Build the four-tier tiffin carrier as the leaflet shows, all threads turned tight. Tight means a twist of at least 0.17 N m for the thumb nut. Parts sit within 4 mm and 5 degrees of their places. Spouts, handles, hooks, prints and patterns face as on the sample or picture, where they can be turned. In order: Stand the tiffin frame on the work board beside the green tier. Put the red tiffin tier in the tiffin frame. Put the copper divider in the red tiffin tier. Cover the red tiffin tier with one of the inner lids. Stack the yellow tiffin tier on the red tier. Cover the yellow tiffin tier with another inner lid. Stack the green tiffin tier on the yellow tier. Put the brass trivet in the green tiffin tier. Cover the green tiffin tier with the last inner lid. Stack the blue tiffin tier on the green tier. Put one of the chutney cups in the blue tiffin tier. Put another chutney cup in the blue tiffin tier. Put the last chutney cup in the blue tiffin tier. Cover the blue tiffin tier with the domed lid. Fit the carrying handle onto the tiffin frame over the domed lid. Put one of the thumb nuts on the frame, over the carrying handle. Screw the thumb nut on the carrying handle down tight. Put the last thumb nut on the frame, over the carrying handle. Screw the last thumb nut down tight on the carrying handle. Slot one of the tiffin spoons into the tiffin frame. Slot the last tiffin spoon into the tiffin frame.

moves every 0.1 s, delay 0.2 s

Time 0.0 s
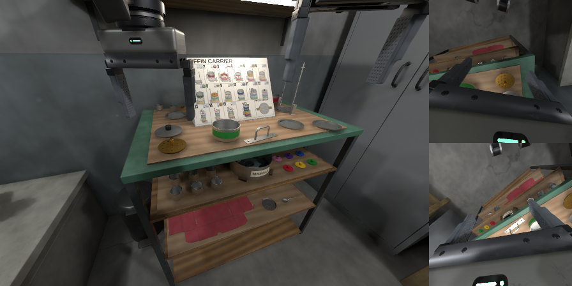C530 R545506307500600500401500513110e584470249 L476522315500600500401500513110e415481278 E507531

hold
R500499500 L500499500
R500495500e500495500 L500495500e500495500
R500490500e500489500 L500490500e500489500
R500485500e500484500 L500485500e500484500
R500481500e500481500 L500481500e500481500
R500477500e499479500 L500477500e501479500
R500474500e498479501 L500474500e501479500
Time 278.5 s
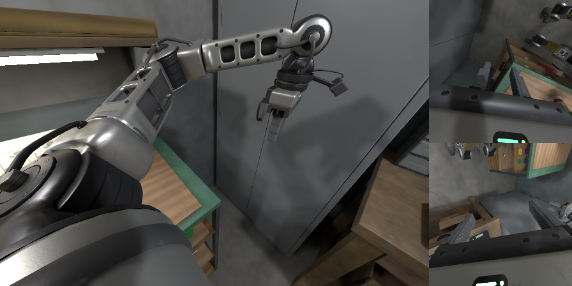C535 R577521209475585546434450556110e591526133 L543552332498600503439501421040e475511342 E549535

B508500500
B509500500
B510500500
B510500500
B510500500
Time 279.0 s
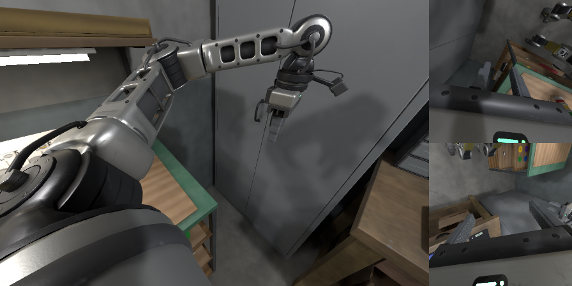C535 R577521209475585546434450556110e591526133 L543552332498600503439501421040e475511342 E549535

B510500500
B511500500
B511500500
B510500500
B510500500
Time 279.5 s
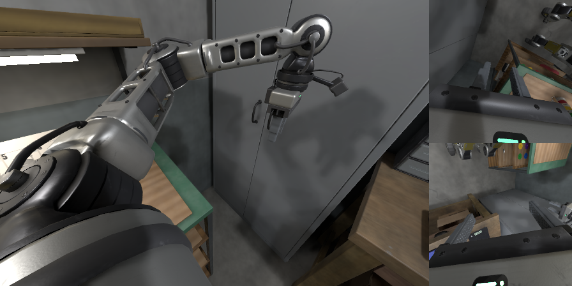C535 R577521209475585546434450556110e591526133 L543552332498600503439501421040e475511342 E549535

B510500500
B509500500
B508500500
B508500500
B507500500
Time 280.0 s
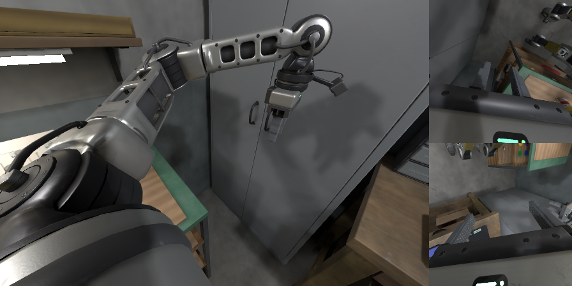C535 R577522209474585546434450556110e590526133 L543552332498600502439501421040e474511342 E549535

B506500500
B506500500
B505500500
B504500500
hold
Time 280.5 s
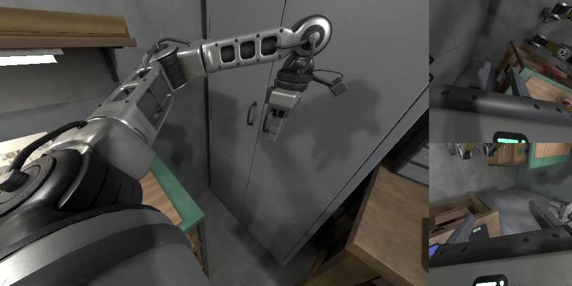C535 R577521209475585546434450556110e591526133 L543552332498600503439501421040e475511342 E549535

B502500500
hold
hold
hold
hold
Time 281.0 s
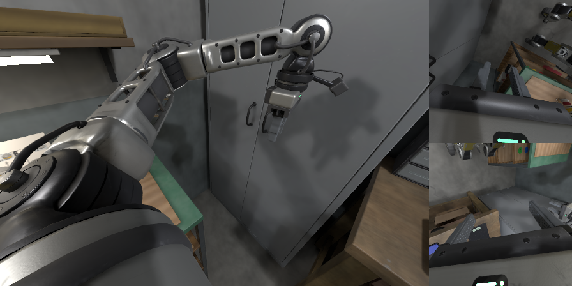C535 R577521209475585546434450556110e591526133 L543552332498600503439501421040e475511342 E549535

B501500500
B502500500
B503500500
B503500500
B503500500
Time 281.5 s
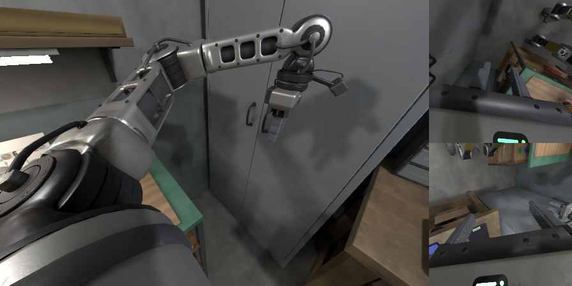C535 R577521209475585546434450556110e591526133 L543552332498600503439501421040e475511342 E549535

B503500500
B503500500
B504500500
B504500500
B504500500
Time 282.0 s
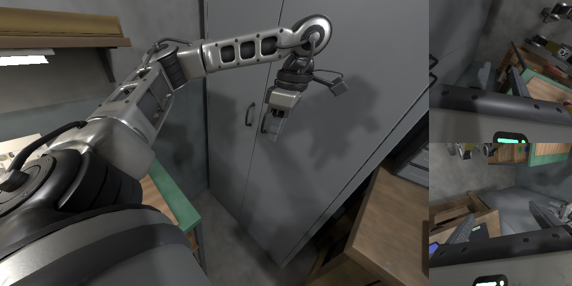C535 R577521209475585546434450556110e591526133 L543552332498600503439501421040e475511342 E549535

B504500500
B505500500
B505500500
B505500500
B505500500
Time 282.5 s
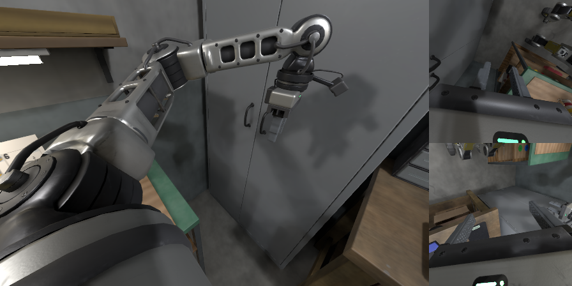C535 R577521209475585546434450556110e591526133 L543552332498600503439501421040e475511342 E549535

B505500500
B505500500
B506500500
B506500500
B505500500
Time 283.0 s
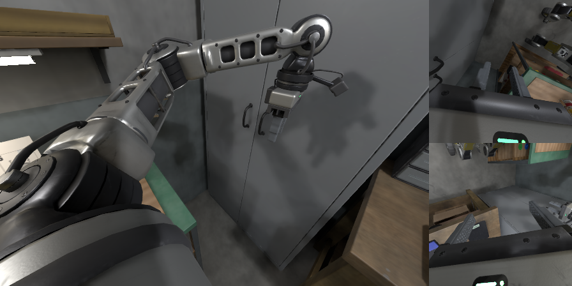C535 R577521209475585546434450556110e591526133 L543552332498600503439501421040e475511342 E549535

B505500500
B505500500
B505500500
B505500500
B505500500
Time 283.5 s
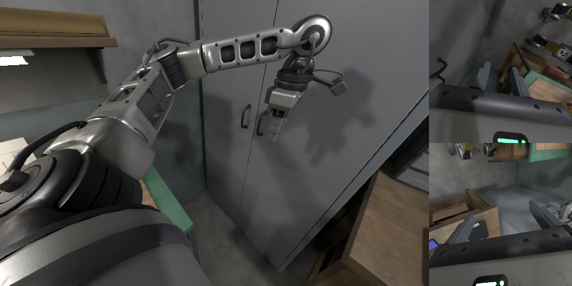C535 R577521209475585546434450556110e591526133 L543552332498600503439501421040e475511342 E549535

B504500500
B504500500
B504500500
B503500500
B503500500
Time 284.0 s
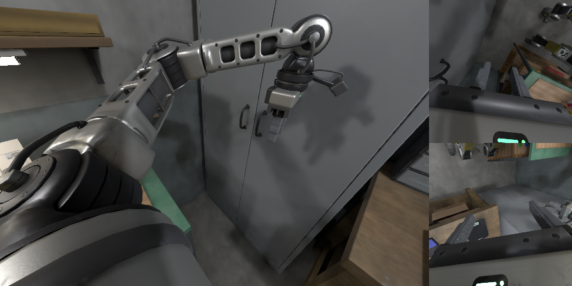C535 R577521209475585546434450556110e591526133 L543552332498600503439501421040e475511342 E549535

B503500500
B503500500
B502500500
B502500500
hold
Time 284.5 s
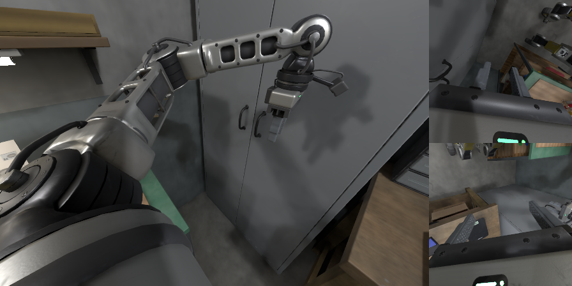C535 R577521209474585546434450556110e591526133 L543552332498600503439501421040e475511342 E549535

B501500500
hold
hold
B500500503
B500500509
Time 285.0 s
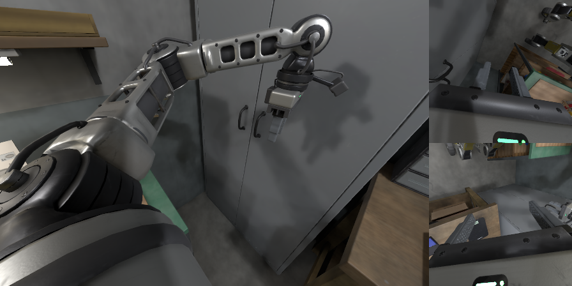C535 R577521209475585546434450556110e591526133 L543552332498600503439501421040e475511342 E549535

B500500517
B500500525
R500500501 B500500532
B500500539
B500500546
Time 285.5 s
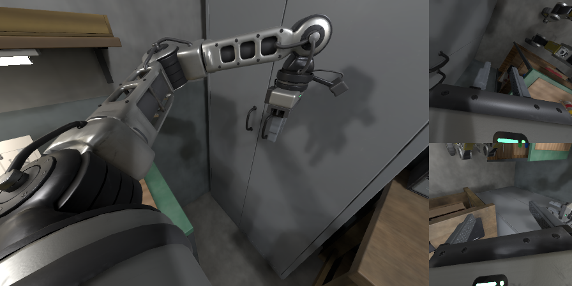C535 R577521209474585546434450556110e589526132 L543552332498600503439501421040e476511342 E549535

L499500500 B500500552
B500500557
B500500563
B500500568
R500500501 B500500571
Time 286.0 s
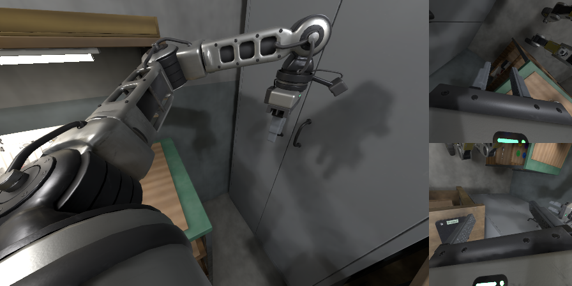C535 R577522210474585546434450556110e588526131 L543552332498600503439501421040e477511343 E549535

B500500574
B500500577
L499500501 B500500580
B500500581
B500500581
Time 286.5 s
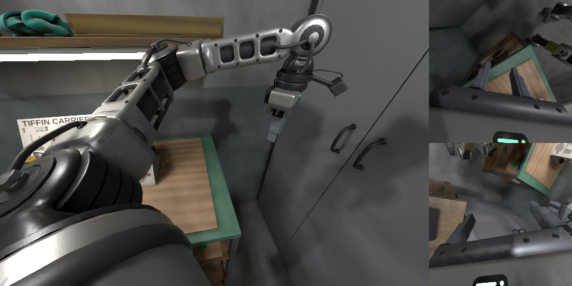C535 R577522210474585546434450556110e588526130 L543552332498600503439501421040e478511343 E549535

B500500580
B500500580
B500500578
B500500576
B500500572
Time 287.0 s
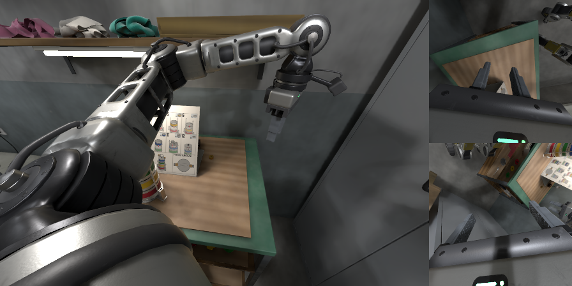C535 R577522210474585546434450556110e588526130 L543552332498600502439501421040e478511343 E549535

B500500569
L501500499 B500500564
B500500559
B500500554
B500500548
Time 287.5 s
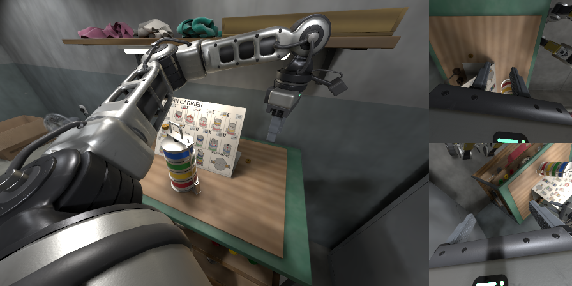C535 R577522210474585546434450556110e589526131 L543552332498600502439501421040e477511343 E549535

B500500541
R500500499 B500500534
B500500527
B500500520
L501500500 B500500512
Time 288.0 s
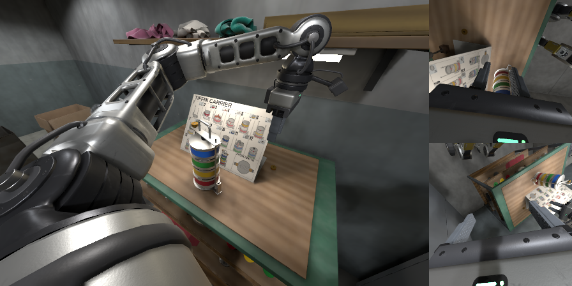C535 R577522210474585546434450556110e590526132 L543552332498600502439501421040e476511342 E549535

R500500499
L501500499
hold
hold
hold
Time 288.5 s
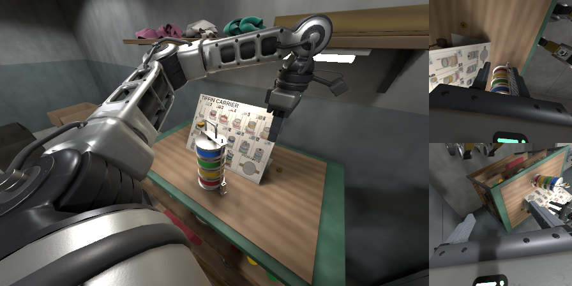C535 R577522209474585546434450556110e591526133 L543552332498600503439501421040e475511342 E549535

L504508503501503501500
L508518506502506502500
L515531510503510504500
L520541515505514505500
L523544519505515505500
L525543522505515504500
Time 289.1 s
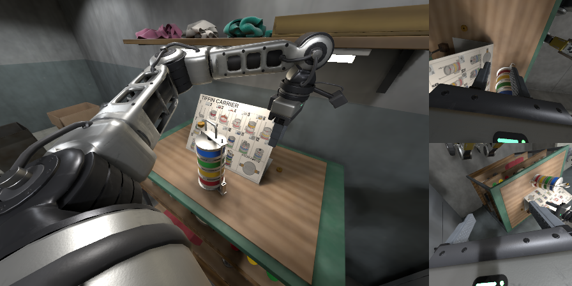C535 R577521209475585546434450556110e591526133 L547560334495600506432500427040e479514342 E549535

L526541526505513503500
L527539529504512502500
L528536531503511501500
L529533532503509501500
L527530530503508501500
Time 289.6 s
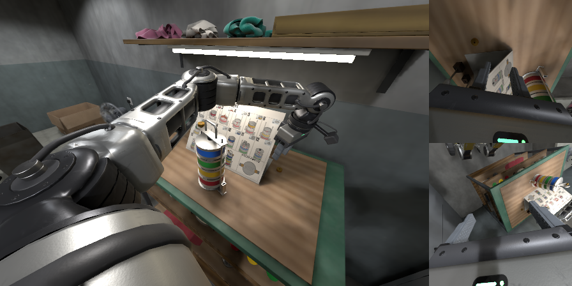C535 R577522209475585546434450556110e591526133 L561583347490598516415500447040e495524340 E549535

L523526527503507501500
L516518520502505500500
L510510512501503499500
L505504506
hold
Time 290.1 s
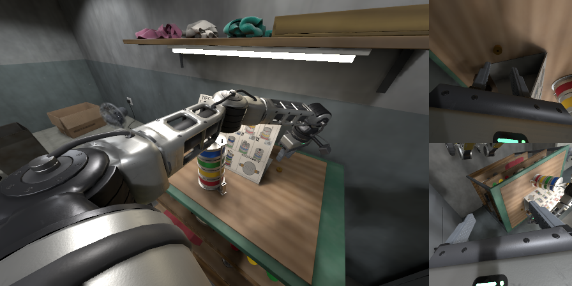C535 R577522209475585546434450556110e590526133 L574598362490597521408499460040e511534331 E549535

hold
hold
L501509500
L501520500501501500500
L501532500
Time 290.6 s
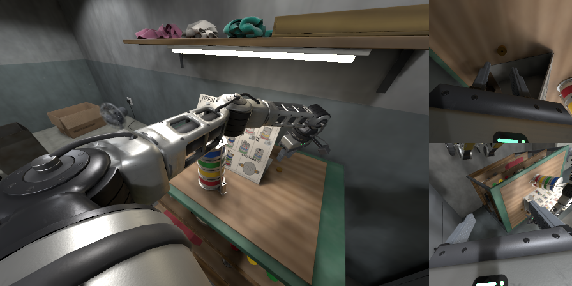C535 R577522209475585546434450556110e591526133 L575600363491597522408500461040e512535330 E549535

L501536500
L500529500
L500518500
L500508500
hold
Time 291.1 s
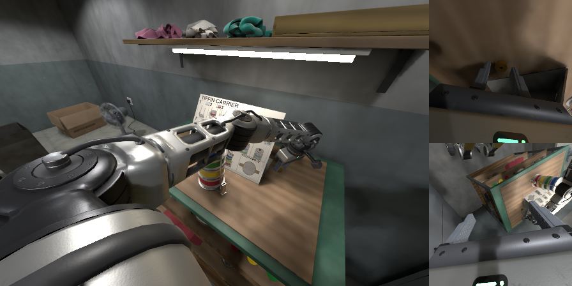C535 R577522209475585546434450556110e591526133 L575616363491597523408500462040e515543326 E549535

hold
L500500500500500500460
hold
hold
hold
L500495499
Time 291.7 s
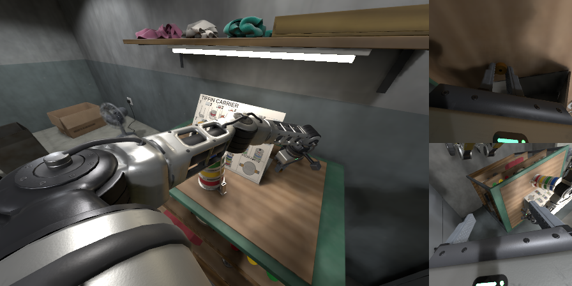C535 R577522209475585546434450556110e591526133 L575617363491597523408500462022e515544326 E549535

L499487499
L496477494500497500500
L489470483500493500500
L482465476499491501500
Re500500500 L476463474499489501500e474472518
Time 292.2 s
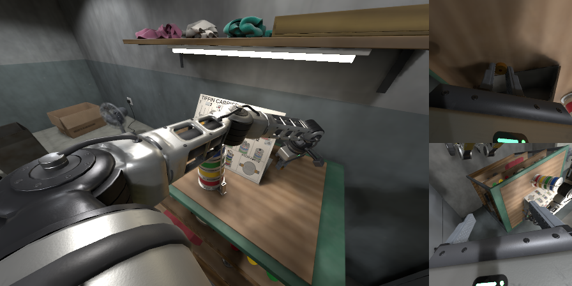C535 R577522209474585546434450556110e591526133 L574610361490597523409501459022e513541329 E549535

L472461475499487500500
L468461479500486501500
L465462484500487501500
L463463489499488500500
L460463493499488500500
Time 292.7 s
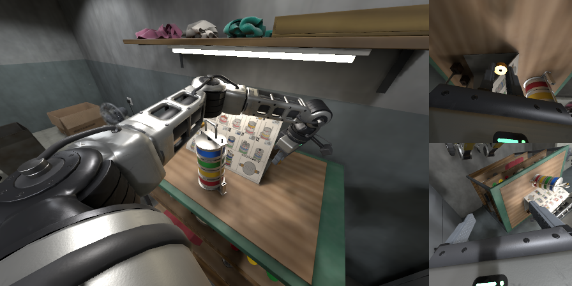C535 R577522209474585546434450556110e591526133 L559589348485597520420500440022e498526339 E549535

L458465495500489501500
L458466496500491501500
L457467496499492501500
L456468496499493501500e460488500
L456469497500494501500e459482496
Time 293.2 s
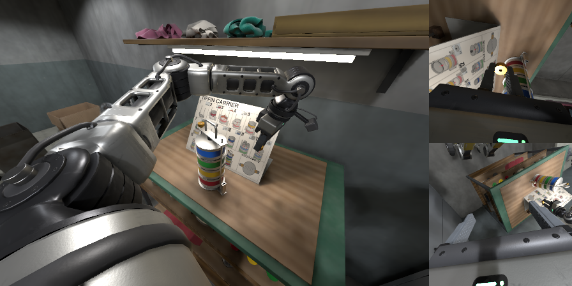C535 R577522209474585546434450556110e591526133 L537569345482597517433501425022e477518343 E549535

L458471498500494501500e460480493
L462474498499495500500e464486492
L470480498499496500500e472492493
L480487499e482494494
L489493499500499501500
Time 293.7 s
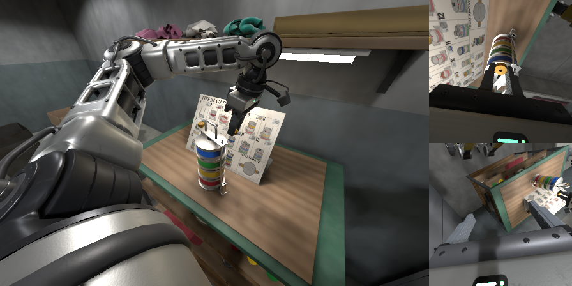C535 R577522209474585546434450556110e591526133 L515554344481597514442501419022e455510341 E549535

hold
hold
hold
L496503495
L492506490
L492508490
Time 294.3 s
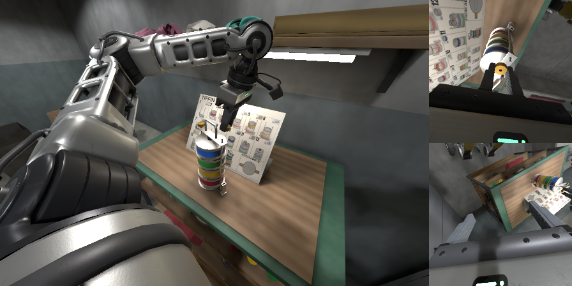C535 R577521209474585546434450556110e591526133 L510551343480597514443500418022e450508340 E549535

L495508493500499501500
L498505497
L500502499500500500500
hold
hold
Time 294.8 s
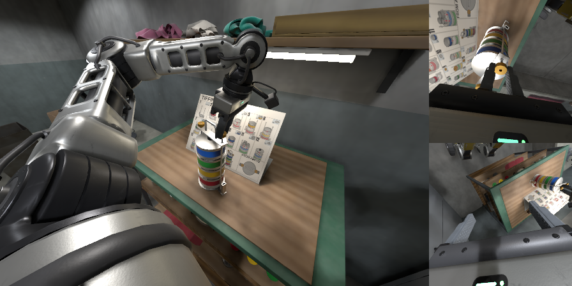C535 R577521209475585546434450556110e591526133 L507555339479597514444500417022e448510340 E549535

hold
L500502500
L500504500
L500506500
L500506500501501500500
L500505500
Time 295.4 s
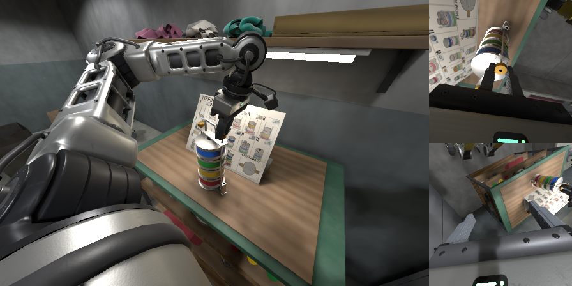C535 R577521209475585546434450556110e591526133 L507556339479597514443500418022e447511340 E549535

L500505500500500500500
L500504500
hold
hold
L500500500
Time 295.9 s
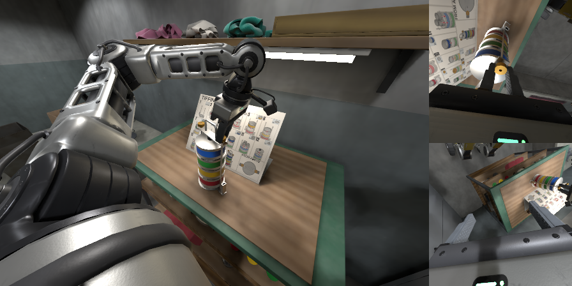C535 R577522209475585546434450556110e591526133 L507558339479597515443500418022e447511340 E549535

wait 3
L500500500500500500510
L500500500500500500508
hold
L500501500499500498500
L501502500497500496500
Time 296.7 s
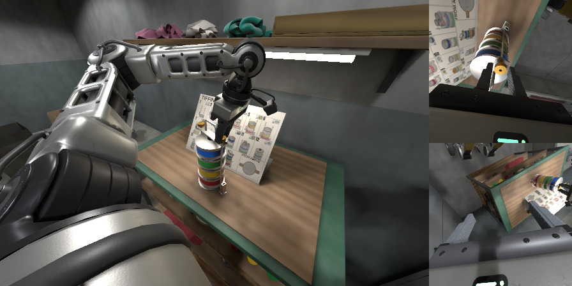C535 R577521209475585546434450556110e591526133 L507558339479597515443500418030e447511340 E549535

L501502500495500493500
L501501500493500490500
L501501500493500489500
L501500499494500491500
L501500499495500494500
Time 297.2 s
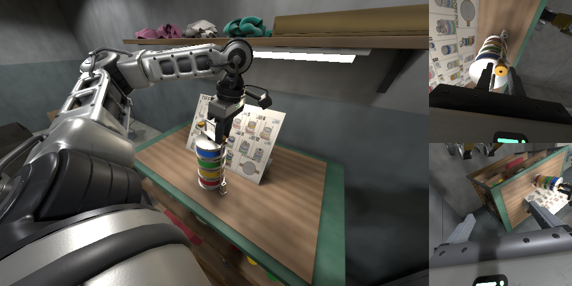C535 R577521209474585546434450556110e591526133 L508559339491599506443500418030e442515339 E549535

L501500500497500496500
L500500500
hold
hold
L500500500500519500490
